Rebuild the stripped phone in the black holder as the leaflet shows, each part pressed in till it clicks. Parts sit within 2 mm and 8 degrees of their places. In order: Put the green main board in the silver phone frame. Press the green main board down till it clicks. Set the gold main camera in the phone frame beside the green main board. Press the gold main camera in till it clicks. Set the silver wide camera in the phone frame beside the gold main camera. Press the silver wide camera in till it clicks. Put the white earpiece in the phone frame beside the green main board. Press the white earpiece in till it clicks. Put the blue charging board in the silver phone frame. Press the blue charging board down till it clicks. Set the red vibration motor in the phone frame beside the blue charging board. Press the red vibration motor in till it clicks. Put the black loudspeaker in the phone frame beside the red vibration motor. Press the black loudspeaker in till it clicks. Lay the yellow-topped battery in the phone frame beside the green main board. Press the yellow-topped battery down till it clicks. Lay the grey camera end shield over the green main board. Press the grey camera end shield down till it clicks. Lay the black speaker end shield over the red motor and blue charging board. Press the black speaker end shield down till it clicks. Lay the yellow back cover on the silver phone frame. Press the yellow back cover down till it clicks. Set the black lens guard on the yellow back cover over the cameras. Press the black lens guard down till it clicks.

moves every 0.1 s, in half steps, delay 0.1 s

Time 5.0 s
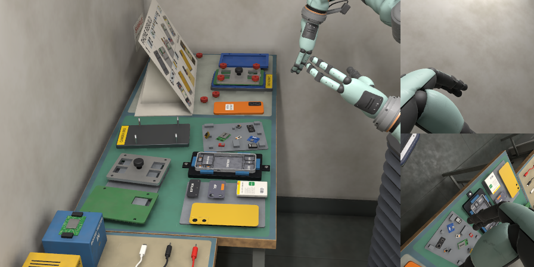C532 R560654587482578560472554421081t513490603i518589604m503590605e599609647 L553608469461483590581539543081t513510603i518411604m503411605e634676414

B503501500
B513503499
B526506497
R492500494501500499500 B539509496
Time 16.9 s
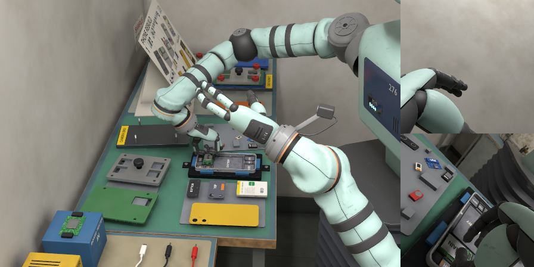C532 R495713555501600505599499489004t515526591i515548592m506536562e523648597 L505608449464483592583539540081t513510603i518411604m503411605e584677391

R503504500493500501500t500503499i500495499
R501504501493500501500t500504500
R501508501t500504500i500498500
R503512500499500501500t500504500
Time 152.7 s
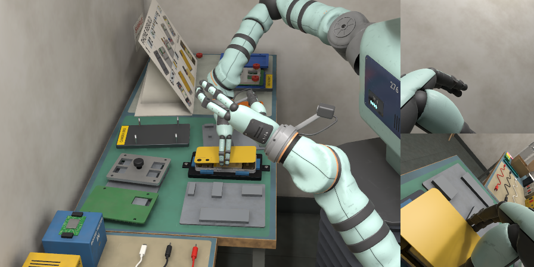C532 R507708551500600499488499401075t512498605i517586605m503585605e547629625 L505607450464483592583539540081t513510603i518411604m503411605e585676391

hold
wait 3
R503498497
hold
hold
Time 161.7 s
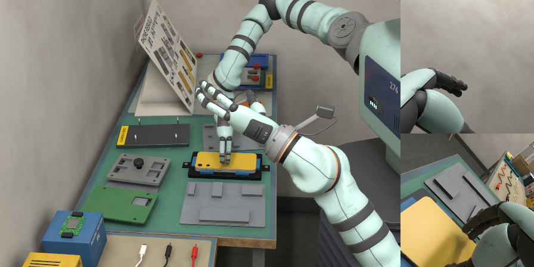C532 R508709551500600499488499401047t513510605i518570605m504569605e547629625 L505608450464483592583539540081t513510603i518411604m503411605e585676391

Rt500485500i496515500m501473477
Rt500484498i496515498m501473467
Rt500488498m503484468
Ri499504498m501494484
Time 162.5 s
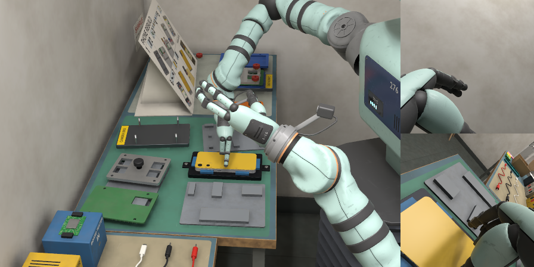C532 R508709551500600499488499401059t512489603i513586605m505536565e547629625 L505608450464483592583539540081t513510603i518411604m503411605e585676391

R509498514500512500500t500511498i499491494
R516498533501526501500t500514493i500490491
R524498558501548501500t500513487i500492488
R530496575500562500500t500510489i500492490
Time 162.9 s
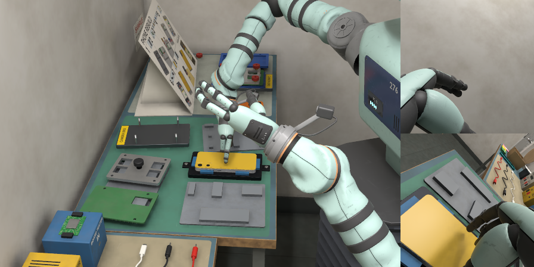C532 R509709555500600500478500403042t513501602i512575602m505537562e550627626 L505608449464483592583539540081t513510603i518411604m503411605e585676391

R531496573500562500500t501510493i501490494
R530498566500560500500t501510497i501490497
R527498564500558500500t500504499i500498499
R526498562501556499500t500506498i501496498m500500499
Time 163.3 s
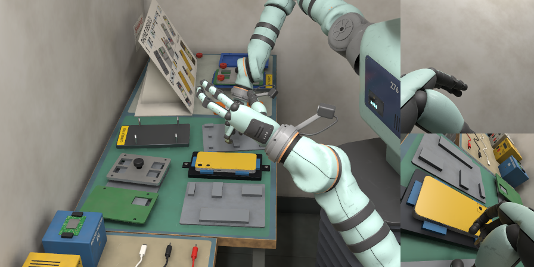C532 R515709570500600500436500423023t513514591i513563592m505537562e564616631 L505607450464483592583539540081t513510603i518411604m503411605e585676391

R527498561500554500500t500500499i500497500m500500501
R527496564501556501500t500501500m500500501
R528496568501560501500t500501501
R530500569499556501500t500502500i500496499m500500499
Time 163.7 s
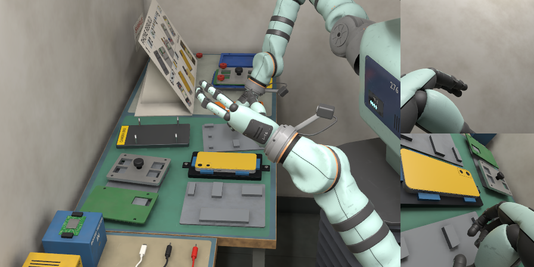C532 R522709586501600501408501461018t513518590i514560591m505537563e572606631 L505608450464483592583539540081t513510603i518411604m503411605e585676391

R526510559499540501500t501500500i500499500
R520518548500522500500t501500500i500501500
R517520537501510499500
R513516524i500501500m500500501
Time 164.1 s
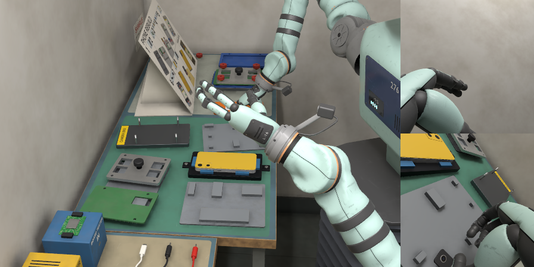C532 R526711598500600500401500485016t514519590i514558591m505537562e574604630 L505608450464483592583539540081t513510603i518411604m503411605e585676391

R506508511
R503500503
hold
hold
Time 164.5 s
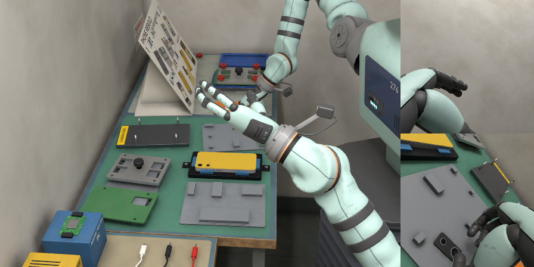C532 R528714601501600500401501486016t514519590i514559591m505537563e574605631 L505608450464483592583539540081t513510603i518411604m503411605e585676391

R503504494
R504512490
R504516490499500501500
R503518492
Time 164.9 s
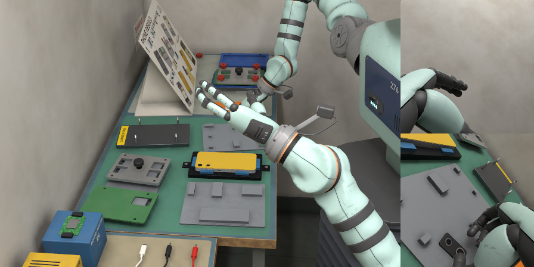C532 R528716600500600500401500486016t514519590i514559591m505537563e573607631 L505608450464483592583539540081t513510603i518411604m503411605e585676391

R503516494
R503512497
hold
hold
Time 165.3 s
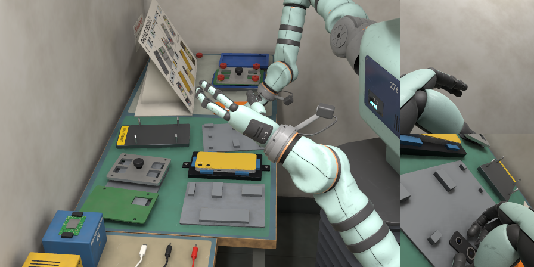C532 R528720599500600500401500486016t514519590i514559591m505537563e571612632 L505608450464483592583539540081t513510603i518411604m503411605e585676391

hold
Rt500505500i500495500
hold
Ri500495500
Ri500495500
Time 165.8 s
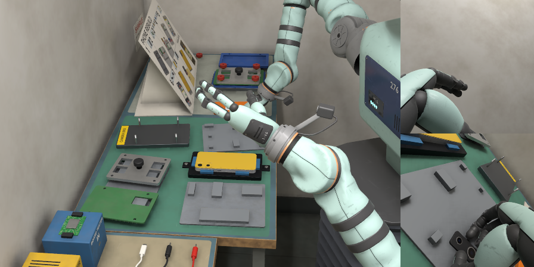C532 R528720599500600500401500486010t514523590i514555591m505537563e571611632 L505608450464483592583539540081t513510603i518411604m503411605e585676391

Rt500502500i500495500
Rt500502500i500495500
Rt500499499i500499499m500500499
Rt500502498i500497498m500500498
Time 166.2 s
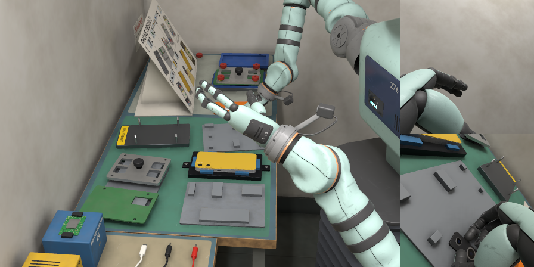C532 R528720599500600500401500486008t514523591i515552592m505536563e571611632 L505608450464483592583539540081t513510603i518411604m503411605e585676391

R503492500i501497498m500500497
R503480500t501504499i501496499m500500497
R500472497500498500500m500500497
R496470493500496500500m500500497
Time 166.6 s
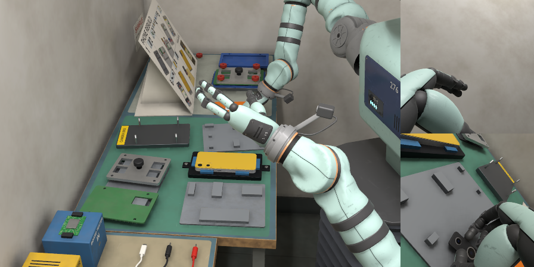C532 R528717599500600500401500486008t515524590i515552592m505537559e572608631 L505608450464483592583539540081t513510603i518411604m503411605e585676391

R487474479500486500500i500496498
R473484456500470500500m500500497
R462492439500458500500
R453494431500450500500
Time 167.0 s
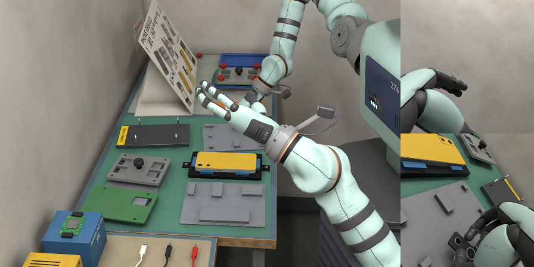C532 R522713590501600500406501466008t515524591i515552592m505537556e571609631 L505608450464483592583539540081t513510603i518411604m503411605e585676391

R450492425500446500500
R450492422499444501500
R450490422499444501500
R449490421499446501500
